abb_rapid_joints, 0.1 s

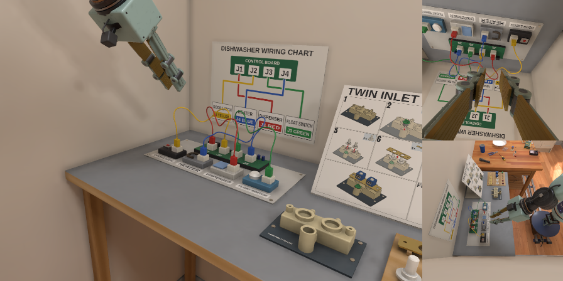R joints -21 34 104 -80 15 97, 955 267 266, 67 -1 -74, 2 100 0, 31. Torso joints 151. Base. Camera 379 -294 379, 76 56 -33, 60 -80 3
MoveAbsJ [-21.1,33.8,103.7,-80.2,14.7,96.7], vmax, fine, tool0;
g_MoveTo 30.7;
Set_torso [150.7];
Set_base [0.0,0.0,0.0];

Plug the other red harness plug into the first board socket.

MoveAbsJ [-21.2,33.7,103.7,-78.5,14.9,95.1], vmax, fine, tool0;
Set_base [0.0,0.1,0.0];
